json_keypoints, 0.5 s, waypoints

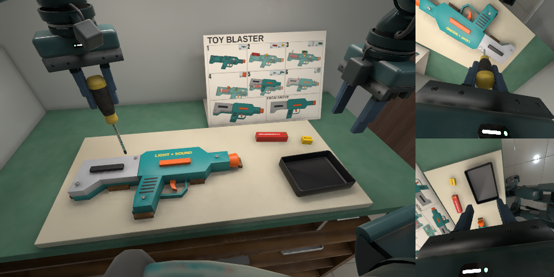R 317 -392 223, 0 -1 -100, -98 21 0, 52. L 489 56 252, 0 1 -100, -13 99 1, 29. Base. Head -19 43. Camera 108 -27 460, 69 -24 -68, -33 -95 0
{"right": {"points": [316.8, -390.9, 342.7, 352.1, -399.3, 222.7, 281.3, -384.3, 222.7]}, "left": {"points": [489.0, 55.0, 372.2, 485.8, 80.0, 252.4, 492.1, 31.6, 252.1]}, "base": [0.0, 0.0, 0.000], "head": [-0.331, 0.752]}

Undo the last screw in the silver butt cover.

{"right": {"points": [316.7, -391.1, 342.3, 351.9, -399.5, 222.3, 281.1, -384.5, 222.3]}, "left": {"points": [491.7, 42.3, 358.5, 495.3, 52.7, 238.6, 488.6, 33.5, 238.5]}, "base": [-0.1, 0.1, 0.000]}
